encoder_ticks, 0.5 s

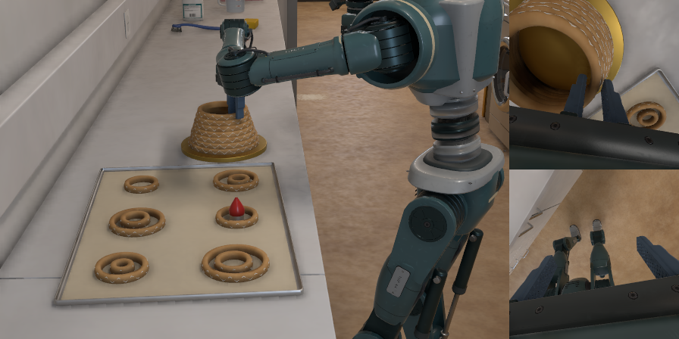R joints 98 50 -82 133 -77 97 -96, 314 -161 222, 0 0 -100, 0 -100 0, 110. L joints 76 27 -76 85 -104 97 -53, 513 118 111, 0 1 -100, -95 32 0, 22. Torso joints 482. Base. Camera -583 1612 689, 53 -76 -37, -82 -57 -1
3163,2618,1114,3557,1177,3149,952,110,2907,2354,1189,3013,864,3149,1445,22,482,0,0,2048

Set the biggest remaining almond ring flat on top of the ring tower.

3163,2618,1114,3557,1177,3149,952,110,2913,2466,1217,3153,902,3185,1483,22,482,0,0,2048
